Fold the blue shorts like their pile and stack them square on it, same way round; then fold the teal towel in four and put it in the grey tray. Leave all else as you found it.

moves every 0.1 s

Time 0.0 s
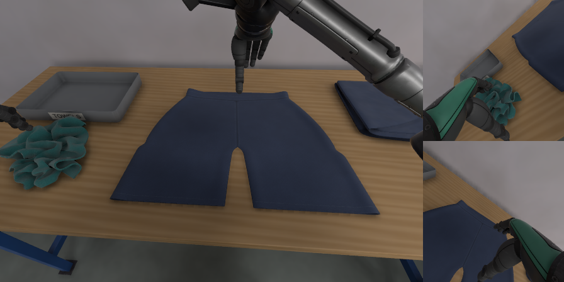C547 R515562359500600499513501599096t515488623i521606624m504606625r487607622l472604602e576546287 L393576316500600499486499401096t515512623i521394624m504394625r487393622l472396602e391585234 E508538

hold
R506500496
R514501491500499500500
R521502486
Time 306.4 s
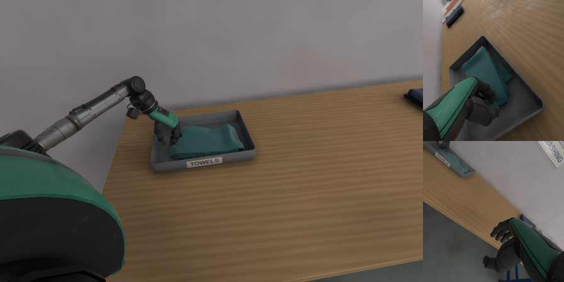C541 R629584259502599514491486599046t515516624i521577625m504577625r488577621l473579610e603527152 L454618385480598498403479491007t516461622i521440624m504438624r487438622l472436609e408562311 E536536

L501499500t500502501i500500501m500500501
L504498499500499498500t499507502i500498501m500499501r500499500l500499500
L507496497501499496500t499506501i500497500m500498500r500497500l500497500e495495498
L508496496501499495500t500509501i500494500m500497500r500495500l500496500
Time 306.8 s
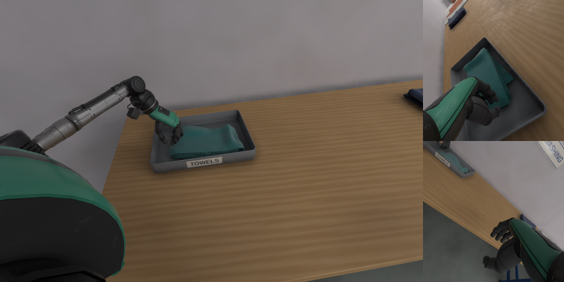C541 R629584259502599514491486599046t515516624i521577625m504577625r488577621l473579610e603527152 L456617385482598498402482490012t515465623i521439625m504437625r487437622l472435609e407561310 E536536

L509495496500498494500t500507501i500495500r500497500
L511496495500498493500t500508501i500494501m500495501r500495500l501495500
L513496495500499492500t500504500i500497500m500497500r500498500l501497500
L514497495500499492500t500507500i500493500m500493500r500493500l500493500
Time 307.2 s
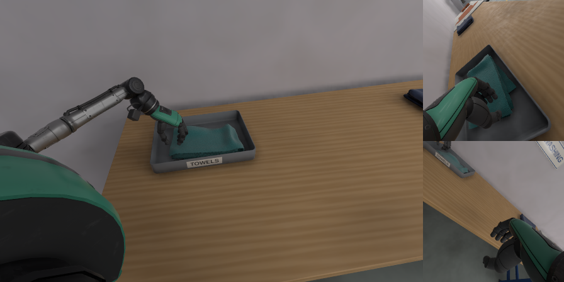C541 R629584259502599514491486599046t515516624i521577625m504577625r488577621l473579610e603527152 L460616383491600498401490488025t515473624i521433625m504433625r487432622l472430609e406561309 E536536

L514498495500498491500t500502500i500498500m500498500r500498500l500498500
L514499494500498491500t500506500i500494500m500494500r500494500l500494500
L514500493500498491500t500503500i500498500m500498500r500497500l500498500
L515500494500498491500t500508500i500492500m500492500r500492500l500492500
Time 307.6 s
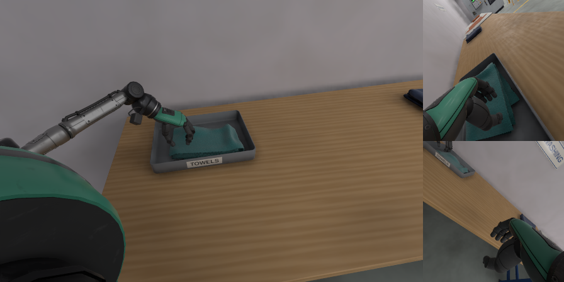C541 R629584259502599514491486599046t515516624i521577625m504577625r488577621l473579610e603527152 L467615380505600498401505485037t515479624i521427625m504427625r487426622l473424609e404563306 E536536

L515502494500498491500t500502500i500498500m500498500r500498500l500498500
L515503494501498491500t500507500i500493500m500493500r500494500l500494500
L514504494501498491500t500502500i500498500m500498500r500499500l500499500
L513505494500499492500t500507500i500493500m500493500r500493500l500495500
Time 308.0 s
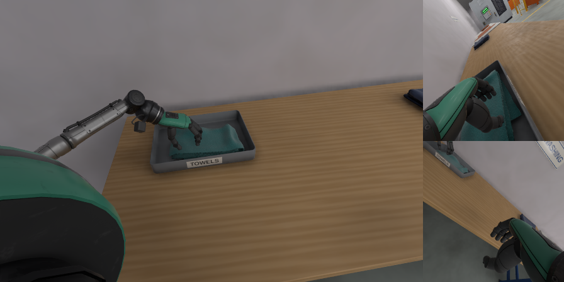C541 R629584259502599514491486599046t515516624i521577625m504577625r488577621l473579610e603527152 L473616378517599499403517482047t515484624i521422625m504422625r487421622l472419610e404568303 E536536

L513505495500499492500t500502500i500499500m500499500r500498500l500498500
L512505495500498493500t500507500i500494500m500494500r500493500l500493500
L510506495500498494500t500502500i500499500m500499500r500498500l500498500
L509505496500499494500t500507500i500493500m500493500r500493500l501496500
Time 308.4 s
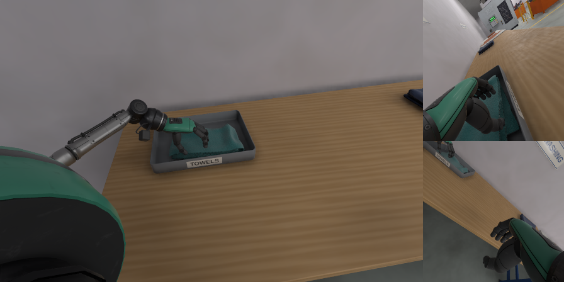C541 R629584259502599514491486599046t515516624i521577625m504577625r488577621l473579610e603527152 L479618376528596499406527480058t515490624i521417625m504417625r487416622l472413610e405573300 E536536

L508505496500499495500t500508500i500492500m500492500r500493500l500494498
Lr500493500l500493498
L501501499500500499500
hold
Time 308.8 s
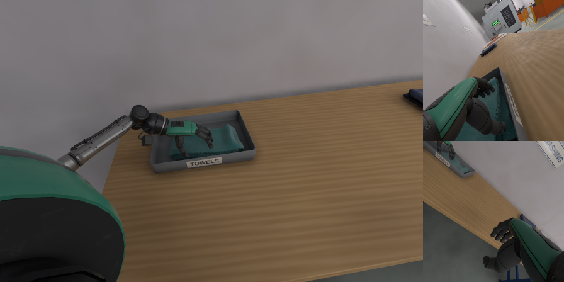C541 R629584259502599514491486599046t515516624i521577625m504577625r488577621l473579610e603527152 L482619375533594500408532478073t515497624i521409625m504409625r487408622l472407608e406575299 E536536

hold
L501501500
L501504500
L500506500
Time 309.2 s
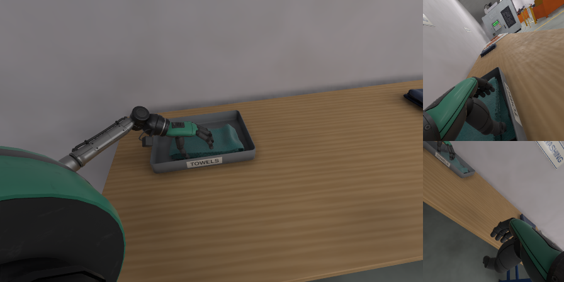C541 R629584259502599514491486599046t515516624i521577625m504577625r488577621l473579610e603527152 L482621375533594500408532479075t515498624i521408625m504408625r487408622l472406608e406576299 E536536

L500506500e500500501
L500506500
L500506500
L500506500
